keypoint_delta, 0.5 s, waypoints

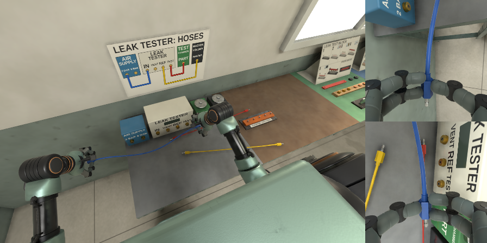R 74 608 434, -29 89 36, -41 -46 79, 8, tips 0 -14 130, 12 11 131, -12 11 131. L -401 607 247, -3 89 46, 23 45 -86, 7, tips 0 14 130, 12 -9 131, -12 -11 131. Base. Camera 754, 0 79 61, 100 0 0

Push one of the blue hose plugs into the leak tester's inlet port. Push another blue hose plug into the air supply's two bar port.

R423513502463493469456499442t500519486i500483488m500484490 L537513548549494499573499486t500480485i500513492m500518488 B500500500
